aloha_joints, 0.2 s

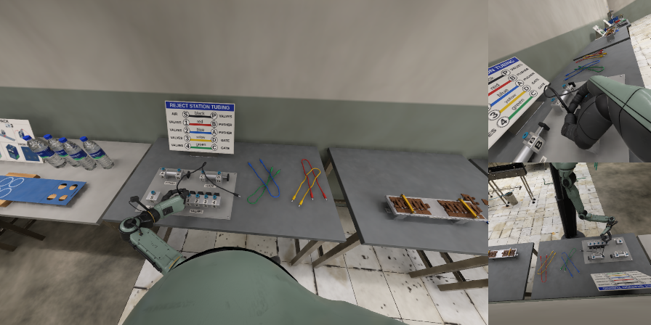R joints -44 16 82 -70 -96 157, 628 182 86, 89 -15 -43, -17 -99 1, 0, tips 23 44 128, 25 64 130, 8 54 76, -14 52 68. Torso joints 671. Base. Head -15 48. Camera 104 -21 800, 65 -17 -74, -26 -97 0
[-0.760, 0.287, 1.424, -1.230, -1.669, 2.741, 0.00, 0.023, 0.044, 0.128, 0.025, 0.064, 0.130, 0.008, 0.054, 0.076, -0.014, 0.052, 0.068, 0.671, 0.000, 0.000, 0.000, -0.258, 0.836]

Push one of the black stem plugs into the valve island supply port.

[-0.761, 0.287, 1.394, -1.221, -1.664, 2.753, 0.00, 0.026, 0.068, 0.114, 0.029, 0.044, 0.115, 0.008, 0.053, 0.077, -0.014, 0.052, 0.068, 0.669, 0.000, 0.000, 0.001, -0.258, 0.836]
